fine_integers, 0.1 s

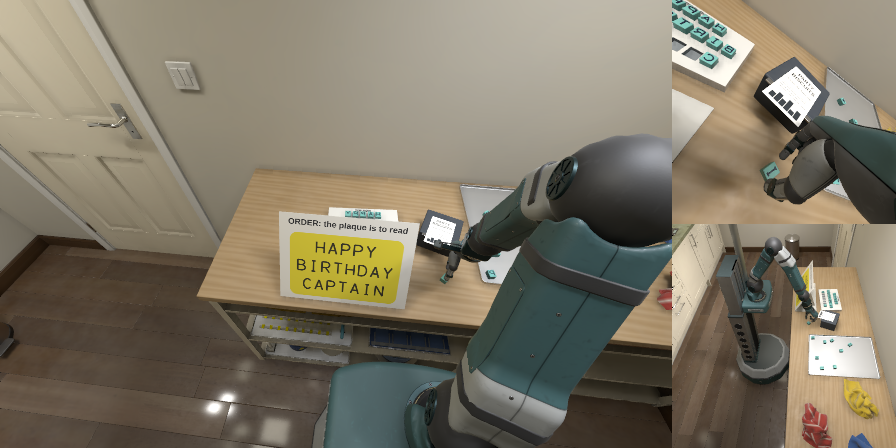R 449 -101 48, -27 10 -96, 91 -30 -29, 20, tips 15 22 124, 15 71 125, 6 44 74. Base. Camera 16 182 747, 63 7 -77, 12 -99 0
44930,-10147,4832,-23410,-16910,2392,1991,1529,2244,12432,1536,7102,12502,636,4368,7427,0,0,0

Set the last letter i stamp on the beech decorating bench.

44629,-10472,4611,-25735,-12958,-766,2017,1537,2243,12432,1523,7225,12575,632,4389,7440,4,-1,-1
